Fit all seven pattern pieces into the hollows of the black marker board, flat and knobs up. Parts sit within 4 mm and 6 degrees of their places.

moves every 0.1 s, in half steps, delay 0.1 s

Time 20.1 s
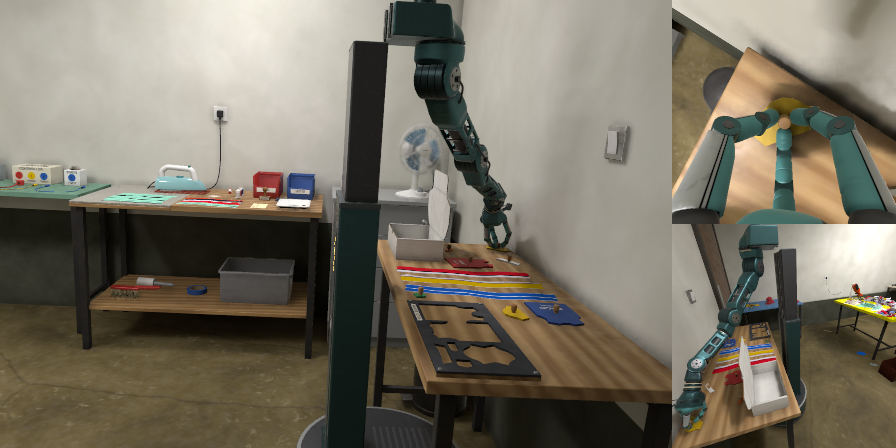C512 R669616739530594516505515401013t500485653i514508653m488507651e616531669

Rt500500499i500500499m503498501
Rt500508496i491495495m506497497
Rt500520490i479488486m517490488
R498500500t500528483i468481475m526485477
R494486499t500522488i474485482m520488485
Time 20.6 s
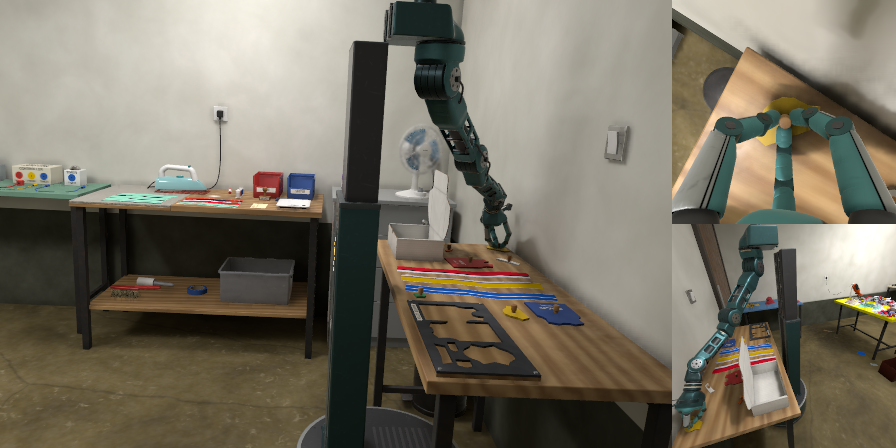C512 R669616739530594515505515401008t500488652i513508652m492505651e615531668

R489470495i474484482m518489487
R484456486500498500500
R481444474498496500500i474484481
R481450456494492499500t500522487i472483480m519489486
R485466441492486499500t500524485i470481476m522487483
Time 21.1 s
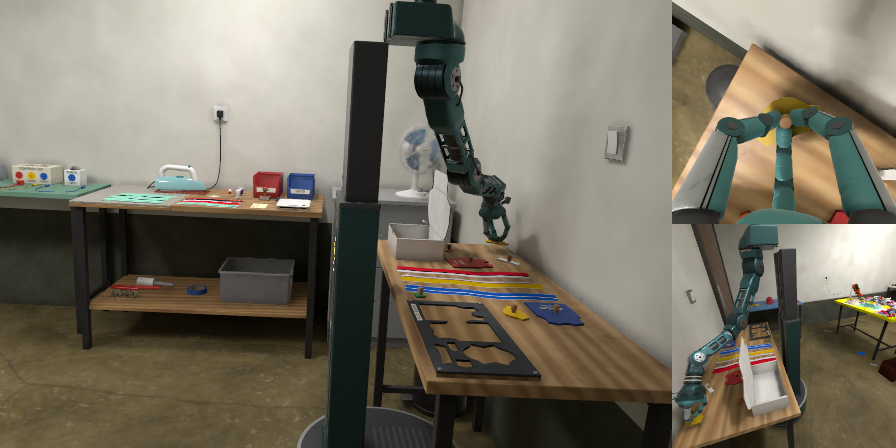C512 R665606735530594515507513401007t500488652i513508652m493504650e606545657

R487482423490480499500t500527483i467480473m525486480
R487490403488472497500t500528482i466479471m526485478
R485496389486470498500i466479471
R482496379486470498500i466479471m526486479
R481494375488470497500i466479471
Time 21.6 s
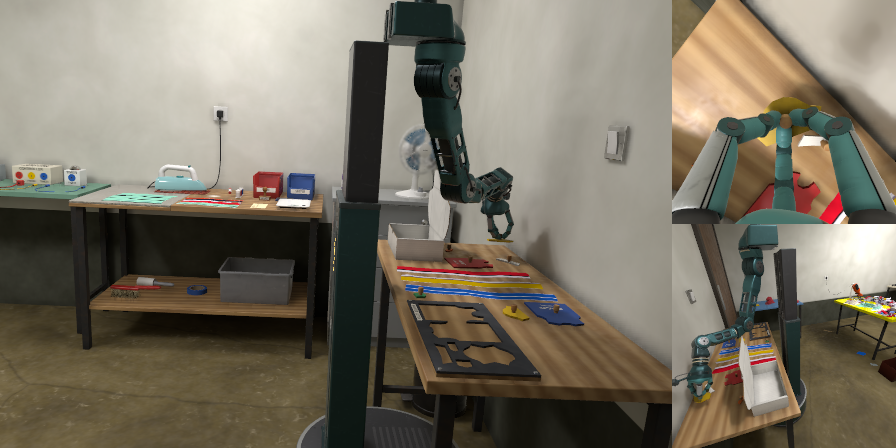C512 R661603710529595511529503404007t500489652i513508652m493504649e599554641

R483492375490474499500t501528482i466479471m526486479
R486494377490480499500i466478470m526486479
R488496377492484499500i466478470m525486479
R489498374494490499500t501528481i466478470
R491498372496496500500t501528481i466478470
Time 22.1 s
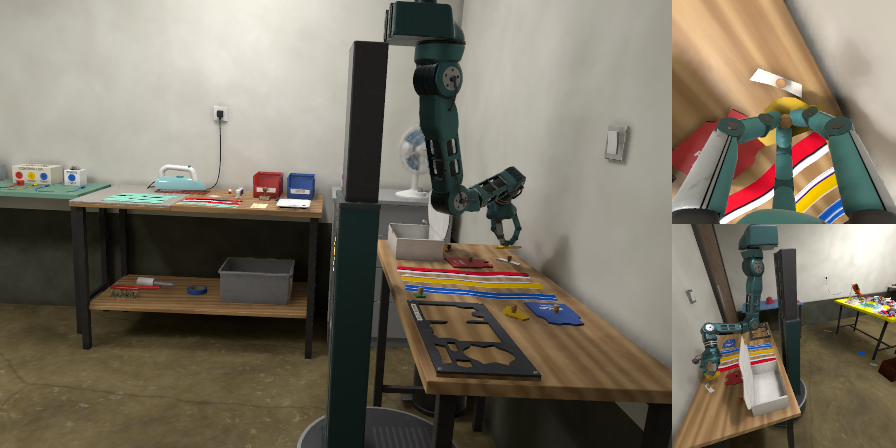C512 R656601677529595510547495412007t500489652i513508652m493504649e589560626

R495500376496504502500t501528481i466478470m525486479
R497502375498510502500t501528482i466478470m525486480
R500504377500516502500t501528482i466478470m525487480
R500504381500522504500t501528482i466478470m525487480
R502504383500526504500t501528482i466477470m525487480
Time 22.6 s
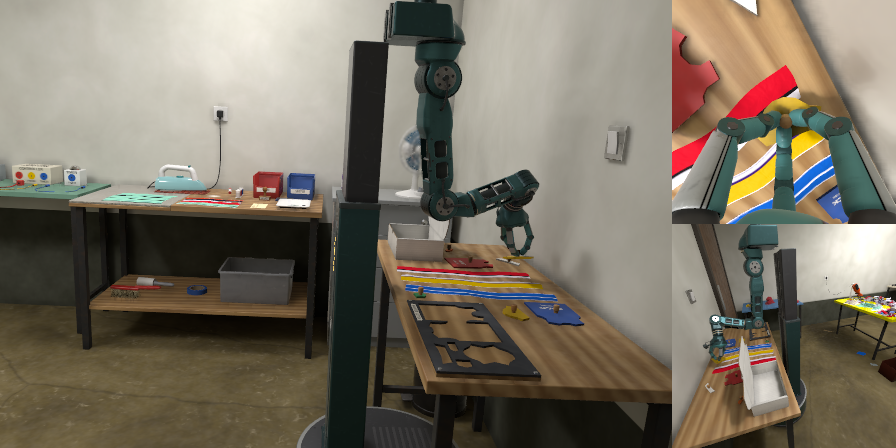C512 R654601644527596507540495408007t500489652i513508652m493504650e581561619

R503506385502530504500t501528482i466477470m525487480
R503506387504532502500t501528482i466477470m525487480
R503506387504536502500t501528482i466477470m525487480
R500506383506538501500t501528481i466477469m525487480
R498506379506538501500t501528481i466477469m525487480
